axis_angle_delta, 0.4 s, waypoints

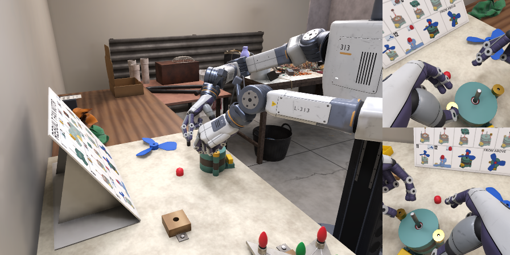R 573 -170 97, -1 59 -81, 100 -7 -6, 96, tips 15 -11 123, 24 103 125, 7 104 126, -10 40 66, -22 39 60. L 600 -65 99, -22 -42 -88, -95 29 9, 33, tips 15 -23 124, 23 -71 126, 6 -71 125, -10 -40 66, -21 -39 60. Base. Camera 942 578 462, -37 -85 -38, -92 40 -2

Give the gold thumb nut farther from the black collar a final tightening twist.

right position: 0.5 -0.1 -0.1; rotation: 0.81 -0.12 0.58 16.2; thumb: 0.0 0.0 0.1; index: 0.0 0.2 0.0; middle: 0.0 0.0 0.0; ring: 0.0 0.0 0.0; little: 0.0 0.0 0.0
left position: -0.3 0.2 0.2; rotation: 0.76 -0.19 0.63 14.0; gripper: 2.5; thumb: 0.0 -0.3 0.0; index: 0.0 0.3 -0.1; middle: 0.0 0.3 -0.1; ring: -0.1 0.0 0.0; little: 0.0 0.1 0.0
base: 0.0 0.0 0.0
